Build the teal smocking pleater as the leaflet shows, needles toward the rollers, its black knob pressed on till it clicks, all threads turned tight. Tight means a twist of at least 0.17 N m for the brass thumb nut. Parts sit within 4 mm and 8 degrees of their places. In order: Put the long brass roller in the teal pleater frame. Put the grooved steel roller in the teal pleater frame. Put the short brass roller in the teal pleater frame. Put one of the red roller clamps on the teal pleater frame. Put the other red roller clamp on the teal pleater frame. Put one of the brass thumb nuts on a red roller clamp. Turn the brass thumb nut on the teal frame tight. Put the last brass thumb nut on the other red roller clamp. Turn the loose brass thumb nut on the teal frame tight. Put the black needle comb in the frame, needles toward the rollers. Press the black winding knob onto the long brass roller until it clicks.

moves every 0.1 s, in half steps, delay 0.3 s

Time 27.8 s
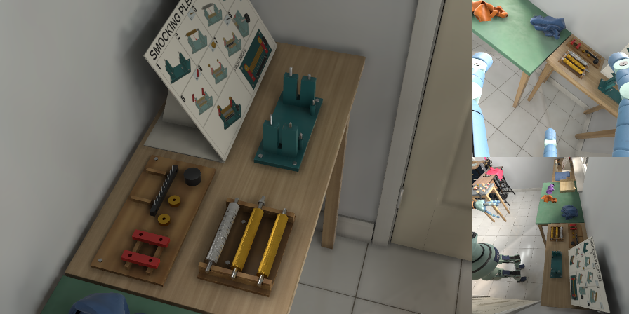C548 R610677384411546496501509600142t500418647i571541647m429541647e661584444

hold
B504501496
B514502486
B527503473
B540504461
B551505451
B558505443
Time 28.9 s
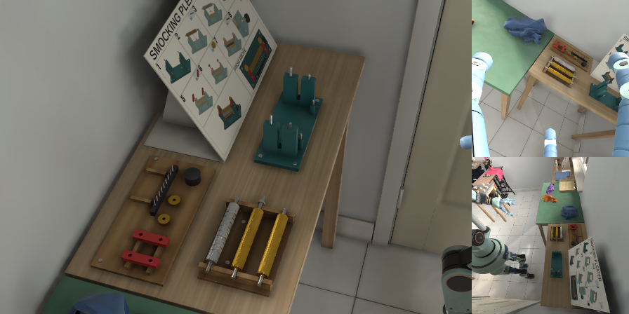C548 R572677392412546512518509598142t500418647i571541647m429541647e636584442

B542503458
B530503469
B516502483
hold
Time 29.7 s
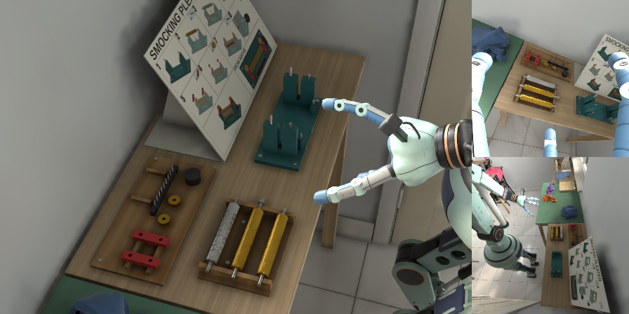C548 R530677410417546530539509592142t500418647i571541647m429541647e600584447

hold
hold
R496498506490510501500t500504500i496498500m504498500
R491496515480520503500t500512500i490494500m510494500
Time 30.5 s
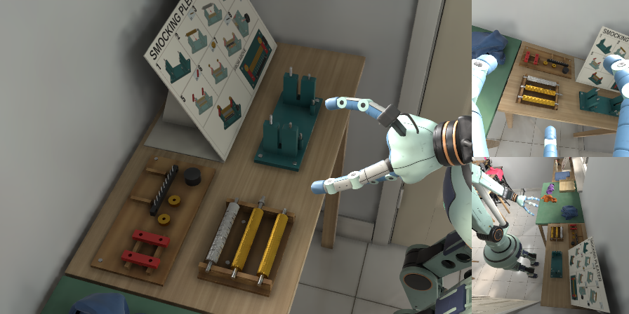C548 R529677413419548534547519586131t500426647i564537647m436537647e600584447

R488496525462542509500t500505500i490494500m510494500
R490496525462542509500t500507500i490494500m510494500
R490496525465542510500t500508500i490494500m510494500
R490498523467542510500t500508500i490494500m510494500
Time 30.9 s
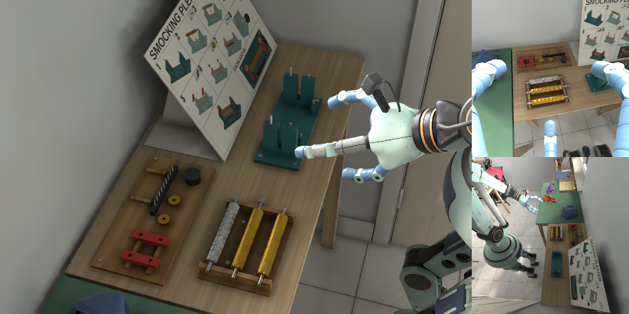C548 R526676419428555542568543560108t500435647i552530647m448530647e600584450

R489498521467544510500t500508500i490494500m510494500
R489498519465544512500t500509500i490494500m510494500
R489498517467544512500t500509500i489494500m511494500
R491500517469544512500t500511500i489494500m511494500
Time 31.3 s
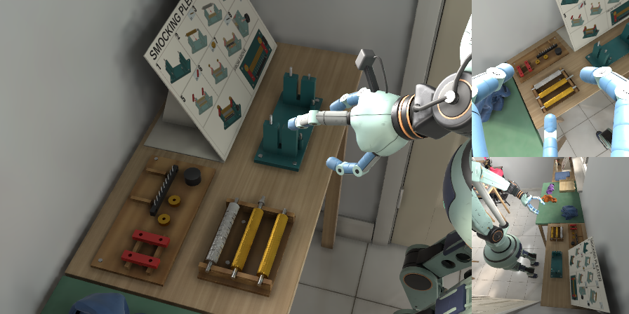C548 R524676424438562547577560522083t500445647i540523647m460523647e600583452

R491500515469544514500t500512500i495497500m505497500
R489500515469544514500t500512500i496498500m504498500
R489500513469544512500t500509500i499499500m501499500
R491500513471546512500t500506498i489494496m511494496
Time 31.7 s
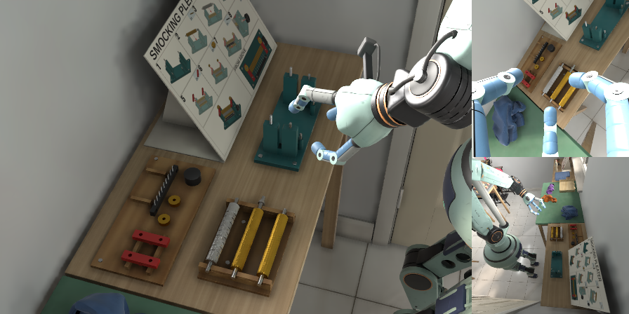C548 R522676428448569550571567480056t500457647i528516647m472516647e600584453

R491500511473546514500t500504500i499499500m501499500
R489502509473546514500t500507498i492495497m508495497
R489502509471548514500t500514496i486492494m514492494
R487502509473548514500t500500501i504502501m496502501
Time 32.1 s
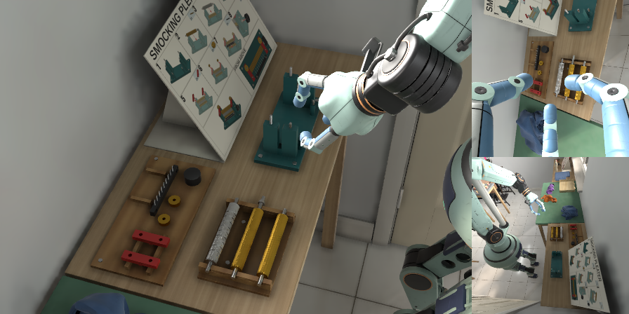C548 R521676431458576549551565444039t500468646i522513645m478513645e600584453

R486502507475548512500
R486502505475548512500
R486504503475548514500
R484504503475548514500
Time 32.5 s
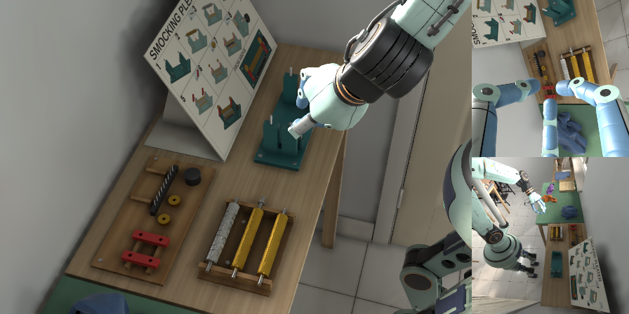C548 R518676433467582546520554418027t500475645i518510644m482510644e598584453

R484504503475550512500
R482504503477550512500
R482504501479548511500
R482506501479550509500
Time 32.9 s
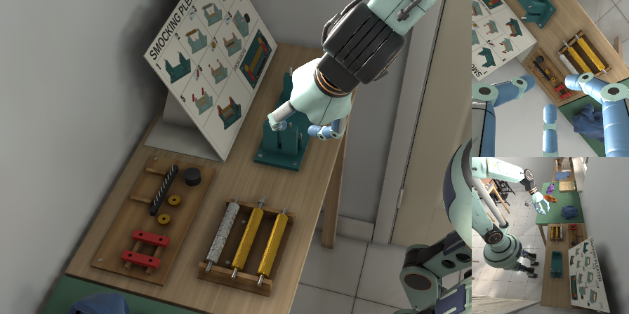C548 R515677434475588540483536408042t500471647i525514646m475514646e596584452

R480506499479552509500
R478508499479552509500
R476508500479550509500
R476508500479552509500
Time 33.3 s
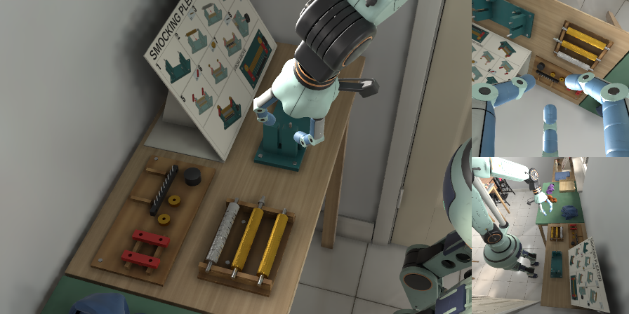C548 R511679434482593533447519417043t500470647i526514646m474514646e593585452

R476510500480554507500
R474510498480552507500
R472512498480552505500
R472512500482552505500
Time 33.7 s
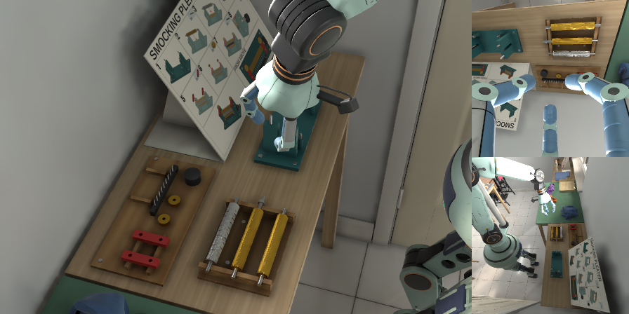C548 R506680433486596524418503443043t500470647i526514646m474514646e588586451

R470514500482552505500
R470514498482554503500
R470516498482554501500
R470518500482552501500
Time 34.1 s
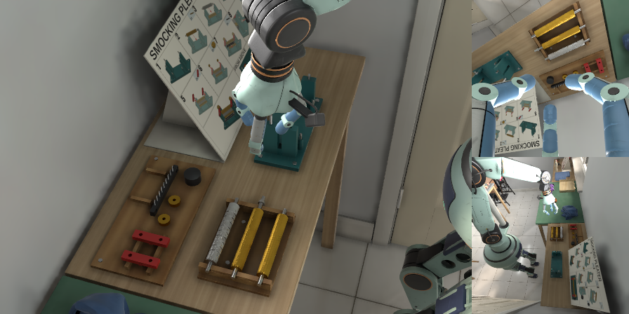C548 R501683433491598515402494479043t500470647i526514646m474514646e582588450

R474516500486542503500
R480512501490532501500
R490506501494518500500
hold
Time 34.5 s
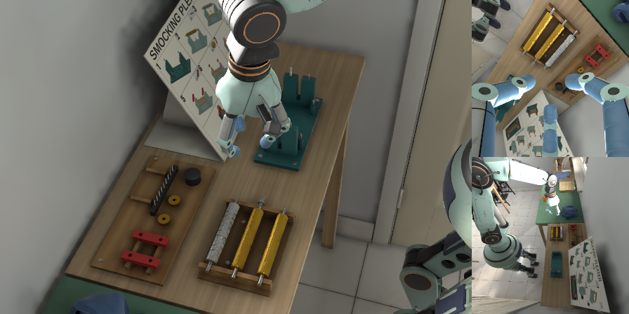C548 R494687432493600505402493519043t500470647i526514646m474514646e576591450

hold
R500500500
hold
R500504500
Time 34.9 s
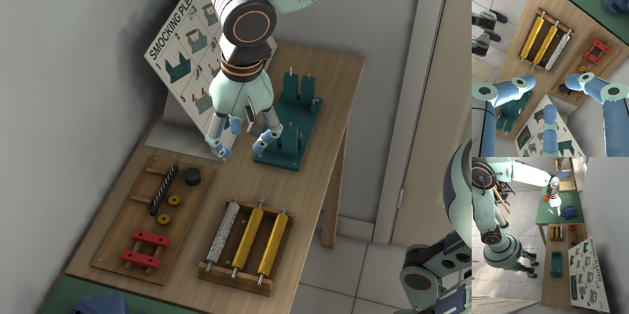C548 R492688432494600502405493530043t500470647i526514646m474514646e574592451

R502512500e500512500
R502524498e502528500
R504534498e502542502
R502538500500500500500e502548502
R500546500e500550502
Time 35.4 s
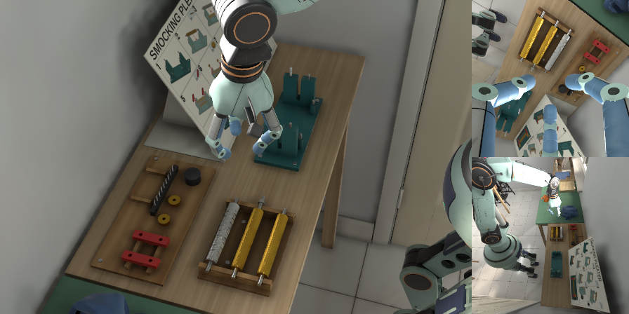C548 R492689432493600502405493530043t500470647i526514646m474514646e574593451

R498552500e498550500
R498546500e500546500
R498538500e500544502
R498536500e502542502
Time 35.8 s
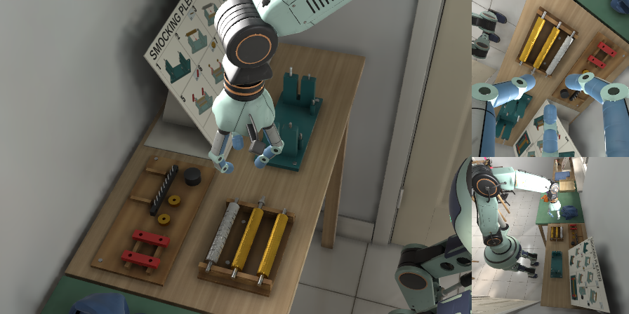C548 R493698432494600502405494530043t500470647i526514646m474514646e574603451

R500542500e500542500
R500540500e500540502
R500538500e500538502
R500540502e500540502
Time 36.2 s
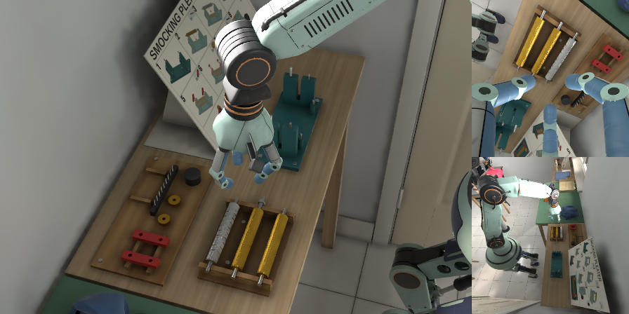C548 R492707432494600502405493530043t500470647i526514646m474514646e574613451

R498540500e498540502
R498542500e498540502
R500544500e498540502
R500542500e498540502
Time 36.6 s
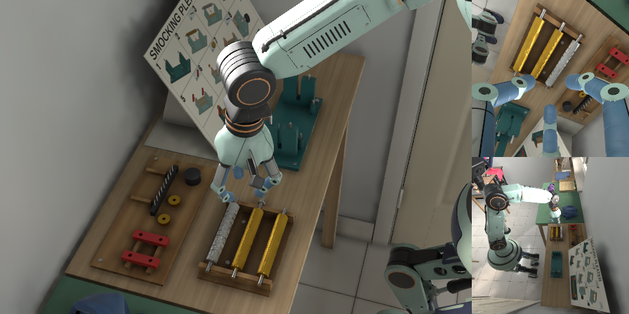C548 R492716432494600502405493530043t500470647i526514646m474514646e574621451

R500540500e498540502
R498540500e498540504
R498540500e498540504
R500540500e498540504
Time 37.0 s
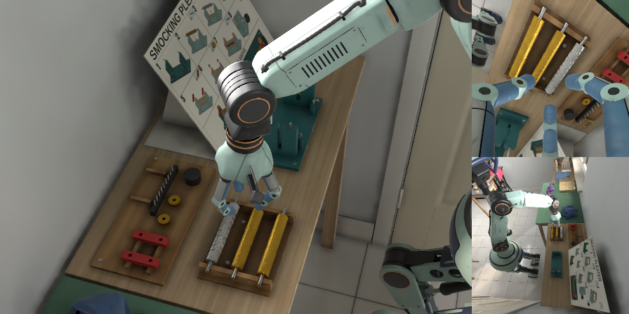C548 R492725432494600502405493530043t500470647i526514646m474514646e573630452

R500538500e500540506
R500534500e502540506
R500526500e505538508
R502514500e504524506
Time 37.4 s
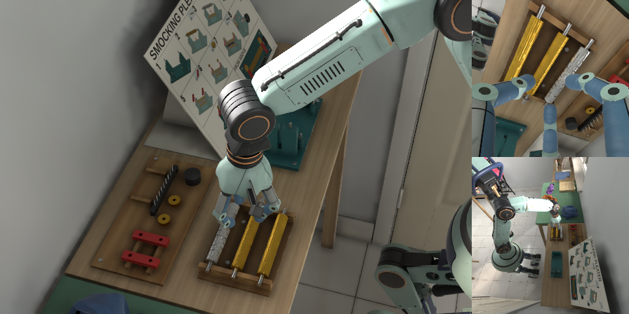C548 R492734432494600502405494530043t500470647i526514646m474514646e573639453

hold
hold
hold
hold
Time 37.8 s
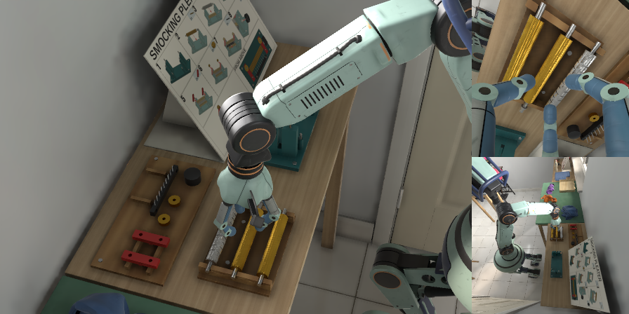C548 R492740432494600502405493530043t500470647i526514646m474514646e574646454

hold
R498516504
R497530508
R497542510
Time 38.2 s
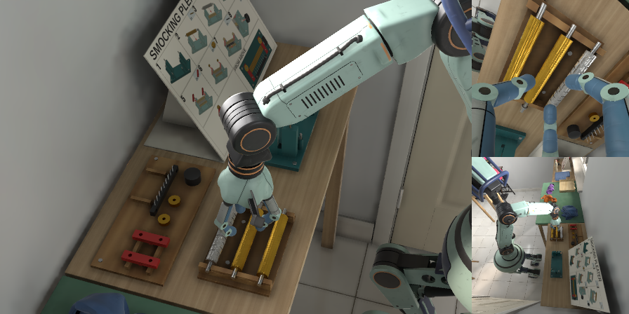C548 R492740432494600502405493530043t500470647i526514646m474514646e574646454

R497548512500500502500
R499546508
R500540502
R500534500
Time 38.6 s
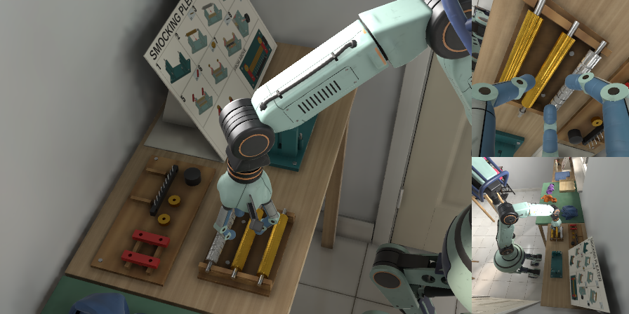C548 R492745433494600502405494530043t500470647i526514646m474514646e571647454

R500530500
R500518500
hold
hold
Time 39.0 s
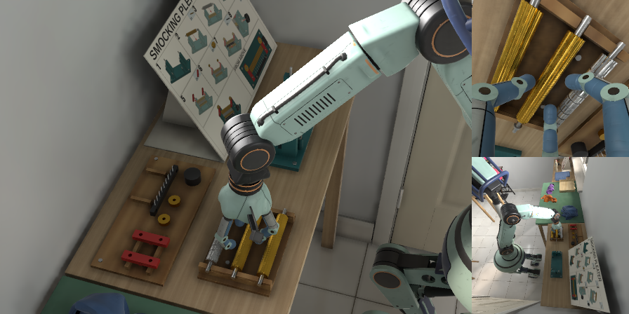C548 R491754434493600502405493530043t500470647i526514646m474514646e568649454

Rt500509500i491495500m509495500
Ri493496502m507496502
Ri493496502m507496502
Rt500508499i491495500m509495500
Rt500510497i489494498m511494498
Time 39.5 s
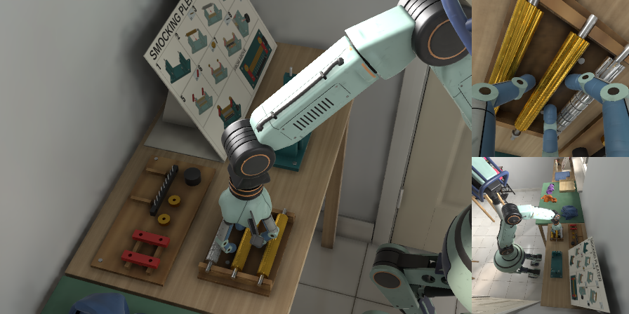C548 R491756435493600502405493530040t500472647i524514647m476514647e567650453

Rt500513495i488493496m512493496
Rt500514493i488491495m512491495
Rt500516492i492491496m509491496
Rt500518490i495492497m505492497
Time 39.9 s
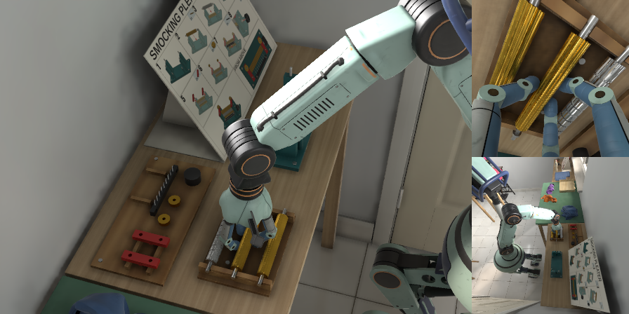C548 R491756434493600502405493530023t500476648i515510648m485510648e567650453

Rt500519489i498492498m502492498
Rt500521488i499492498m500492498
hold
R498494500
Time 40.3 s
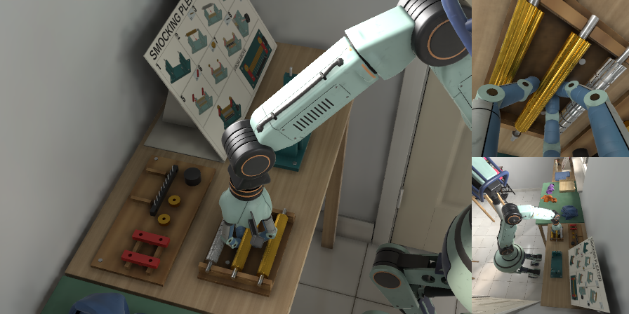C548 R491757434493600502405493530016t500477647i510509648m491509648e567650453

R498480500
R496464502
R498444504
R502432506502500502500
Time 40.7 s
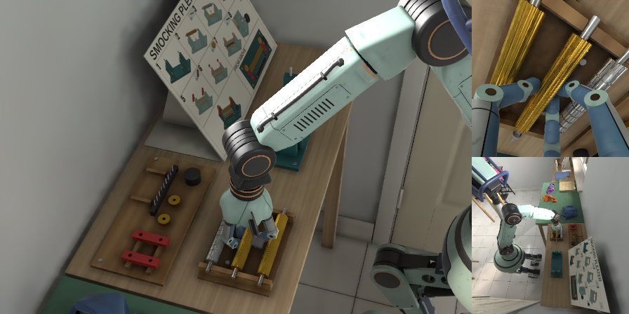C548 R492757434493600502405493530017t500478646i510509648m490509648e567650453

R507428518502498506500
R512436533503496510500
R520446559505492518500
R527456578508488524500
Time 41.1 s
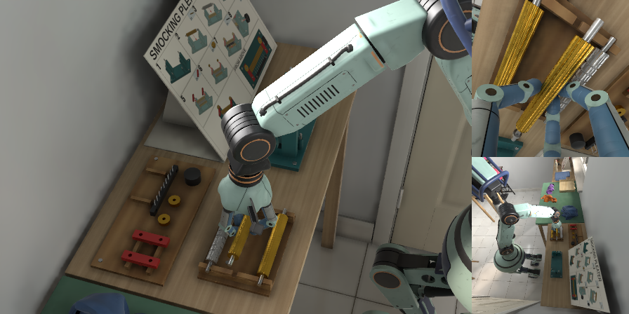C548 R491746435492600502405492529017t500480645i510511648m490511648e572647454

R532464592510486527500
R535472596510486527500
R535476598508488526500
R533478600507492522500
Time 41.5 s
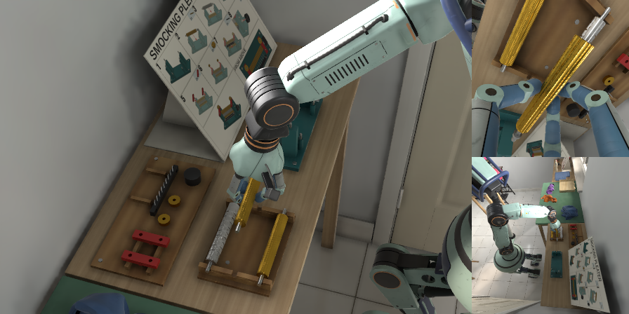C548 R495735447479598505405479523017t500480644i510511648m490511648e587641459

R533480598507498518500
R533484600505502514500
R533486602503506510500
R531488600500510504500
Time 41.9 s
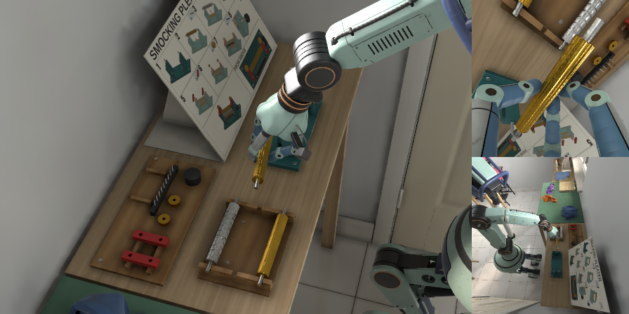C548 R502729468461592508409460513017t500480644i510511648m490511648e605636460

R531488602498512500500
R531490602498514498500
R529494596498516498500
R526496584498514498500
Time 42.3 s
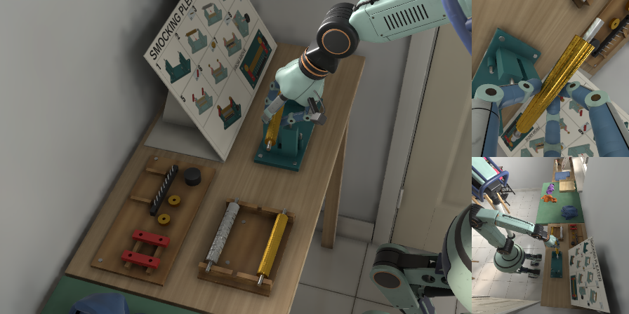C548 R509727490454588511413453516017t500480644i510511648m490511648e611636456

R518506557500510498500
R510516525
R503512508
R500504500
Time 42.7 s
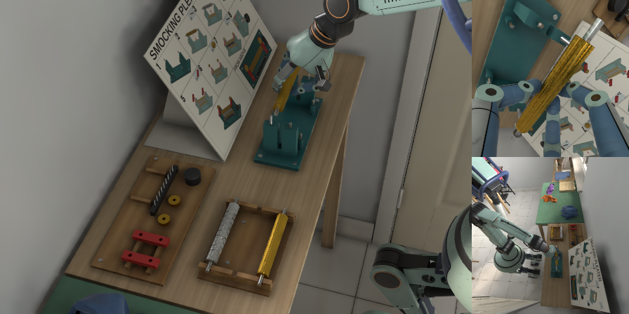C548 R515725510456589513415454525017t500480644i510511648m490511648e606636454

hold
hold
R502512498
R504528498502498500500
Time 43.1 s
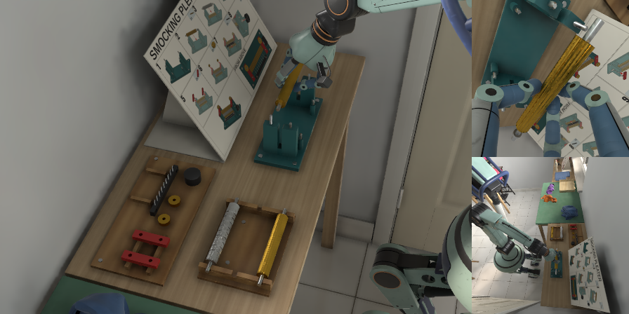C548 R516728514457589514415454527017t500480644i510511648m490511648e604636455

R506534498502496500500
R504530498
R504518498
hold
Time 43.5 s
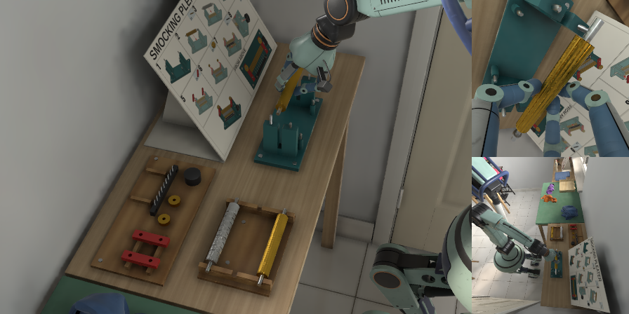C548 R516731513457589514415454526017t500480644i510511648m490511648e604636456

hold
hold
R500506500502498498500
R500512500
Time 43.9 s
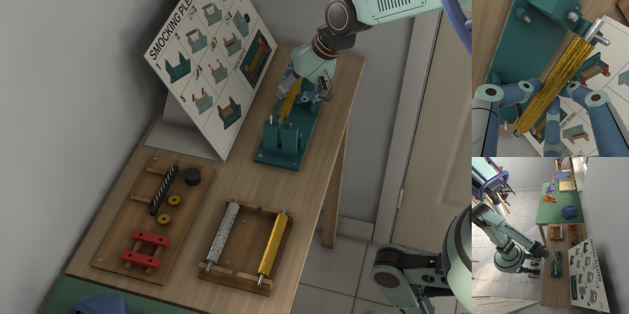C548 R517736513456589514415454525017t500480644i510511648m490511648e602637457

R500516500
R502518500
R502524500
R500530500
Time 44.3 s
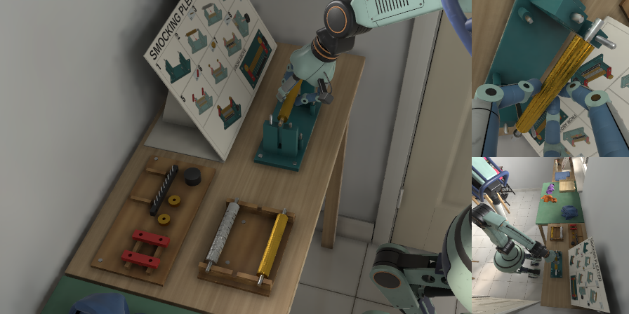C548 R517738513457589514414455524017t500480644i510511648m490511648e602637458

R500536498
R502538500
R502538500
R502534500
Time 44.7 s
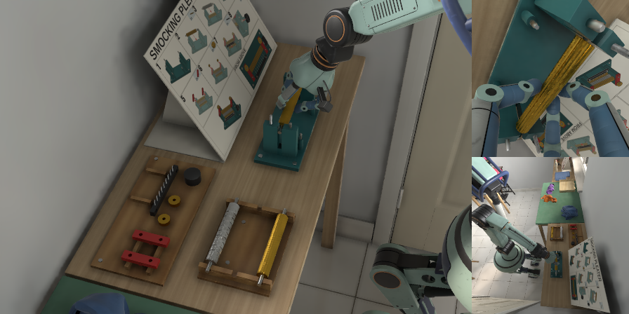C548 R516744513457589514414455524017t500480644i510511648m489511648e599637460

R502528500
R502518500
R502508500
hold
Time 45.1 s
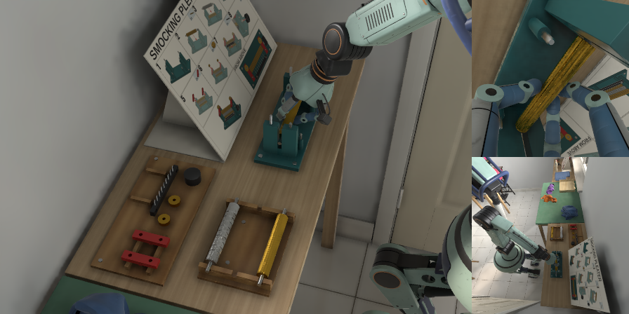C548 R517752513457589514414455524017t500480644i510511648m489511648e594639463

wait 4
R502498498
hold
hold
hold
Rt500486500i507504499m493504499
Rt500488499
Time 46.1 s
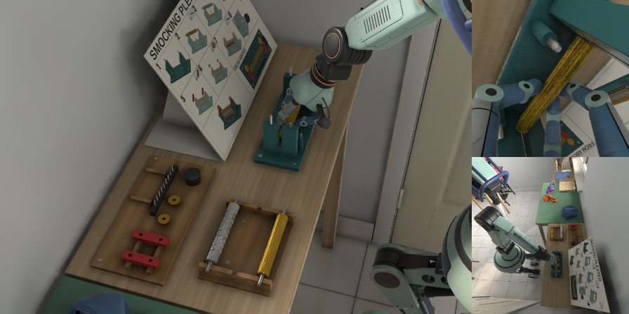C548 R517754513457589514414455524017t500480644i510511648m489511648e593639464

Rt500488498i508504499m493504499
Rt500494500i508504499m491505500
R500502500t500500501i510505501m491505501
Rt500502503i508502501m492502501
Rt500502503i506500501m495500500
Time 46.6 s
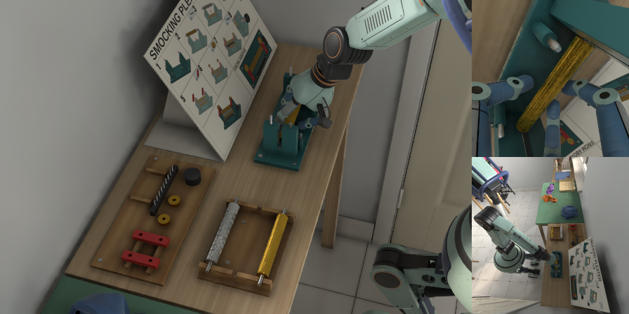C548 R517754513457589514414455524035t500468643i516515647m483515647e593639464

Rt500500502i504498499m497498499
Rm498499499
hold
Rt500498501m499500500
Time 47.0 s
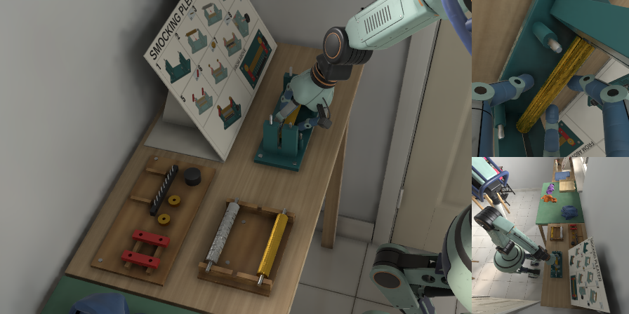C548 R517754513457589514414455524046t500469646i525518648m474517648e593639464

hold
R500498500t500500501i499499500m501498499
R500486500t500504499i494496498m506495498
R500468500t500510497i488492496m513492496
R500450500t500513495i485491494m516491494
R498436500t500498501i504502502m496503502
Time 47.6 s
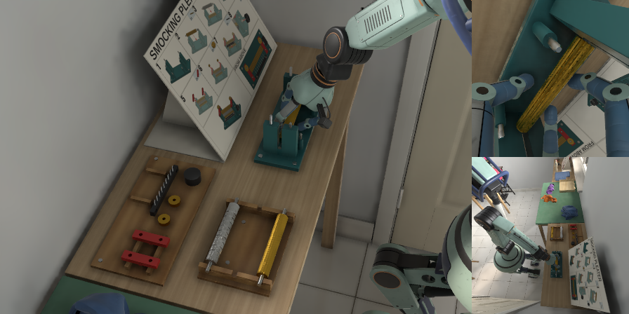C548 R517754513457589514414455524047t500468647i527516647m473516647e593639464

R498432500
R498430500t500492503
R496434494500498500500
R491438483502494500500
